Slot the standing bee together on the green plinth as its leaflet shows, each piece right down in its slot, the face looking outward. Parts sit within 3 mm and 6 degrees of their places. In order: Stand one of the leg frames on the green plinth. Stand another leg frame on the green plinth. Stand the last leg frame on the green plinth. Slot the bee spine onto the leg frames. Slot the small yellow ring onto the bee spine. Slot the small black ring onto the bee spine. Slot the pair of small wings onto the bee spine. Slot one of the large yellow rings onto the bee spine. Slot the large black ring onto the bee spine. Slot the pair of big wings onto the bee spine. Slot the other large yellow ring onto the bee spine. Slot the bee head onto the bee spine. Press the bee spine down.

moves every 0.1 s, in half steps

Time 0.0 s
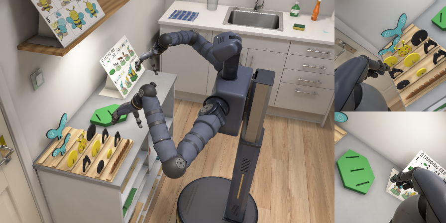C537 R476729645500600500406500534096t515488623i521606624m504606625r487607622l472604602e542704702 L461733534500600500594500466096t515512623i521394624m504394625r487393622l472396602e512730465

hold
B500500502
B501500507
B502500515
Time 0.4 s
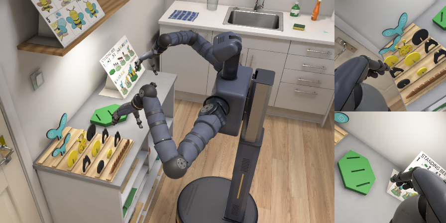C537 R475729644500600500406500533096t515488623i521606624m504606625r487607622l472604602e541704702 L461733533500600500594500467096t515512623i521394624m504394625r487393622l472396602e512730465

B502500523
L500500497 B502500530
R500500497 B503500536
B504500543
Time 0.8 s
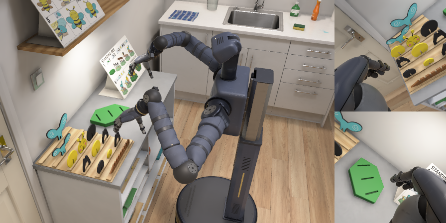C537 R468729632500600500403500524096t515488623i521606624m504606625r487607622l472604602e530704697 L466733520500600500597500476096t515512623i521394624m504394625r487393622l472396602e522730459

B505500549
R499500499 B506500555
B506500560
L501500499 B506500566
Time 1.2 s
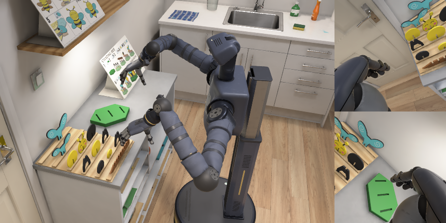C537 R459730611500600500400500507096t515488623i521606624m504606625r487607622l472604602e509704686 L476733501500600500600500493096t515512623i521394624m504394625r487393622l472396602e541730450

R501498499 L503500497 B507500570
B507500574
B508501577
B508501580
